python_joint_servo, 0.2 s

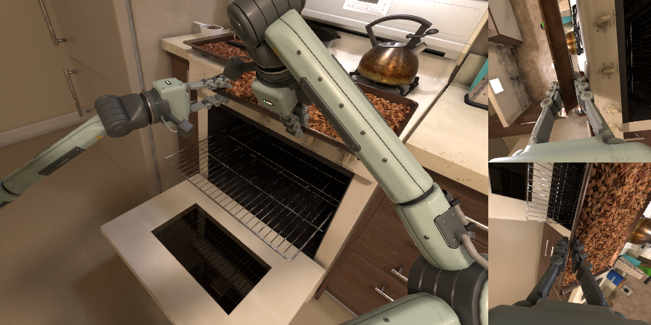R joints 110 77 -70 117 -107 116 -21, 478 -454 983, 44 -41 -80, 59 -54 60, 8. L joints 62 -7 -53 85 -155 34 -67, 633 -324 976, 55 -83 2, 2 -1 -100, 18. Torso joints 194. Camera 78 -314 1220, 77 -9 -63, -5 -100 9
right.servo_j([1.920, 1.343, -1.222, 2.040, -1.868, 2.021, -0.360])
right.gripper.move(0.008)
left.servo_j([1.086, -0.125, -0.932, 1.477, -2.700, 0.587, -1.175])
left.gripper.move(0.018)
torso.move(0.194)

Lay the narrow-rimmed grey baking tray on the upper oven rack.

right.servo_j([2.085, 1.293, -1.402, 2.101, -1.811, 2.012, -0.222])
right.gripper.move(0.000)
left.servo_j([1.064, -0.027, -0.926, 1.577, -2.654, 0.583, -1.184])
left.gripper.move(0.000)
